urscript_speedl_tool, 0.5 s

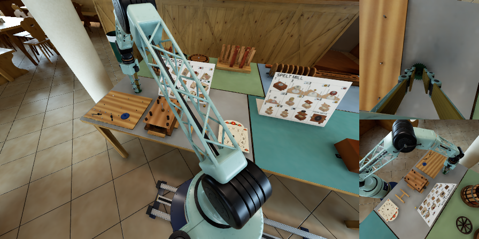R -376 649 896, 0 100 0, 29 0 96, 27. Base. Head -30 50. Camera 671, 0 77 64, 100 0 0

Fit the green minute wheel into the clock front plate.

speedl(in_tool([-0.001, -0.002, -0.010, 0.00, 0.00, 0.00]), a=5)
rq_move(242)
set_base([0.000, 0.000, 0.000])
set_head([0.00, 0.00])
